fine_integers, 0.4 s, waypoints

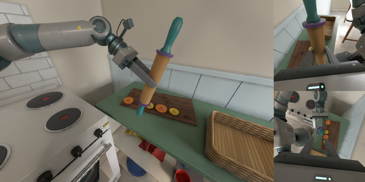R 449 -144 508, 12 33 -94, 94 -33 1, 50. L 485 -52 252, -13 -74 -66, -99 17 0, 49. Base. Head 2 31. Camera 144 3 411, 85 3 -52, 4 -100 0
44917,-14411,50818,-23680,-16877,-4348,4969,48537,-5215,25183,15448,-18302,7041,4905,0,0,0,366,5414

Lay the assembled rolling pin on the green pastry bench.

44875,-14422,50791,-23689,-16887,-4319,4969,48651,-5589,22913,17444,-21824,3713,3539,18,-11,0,364,5417
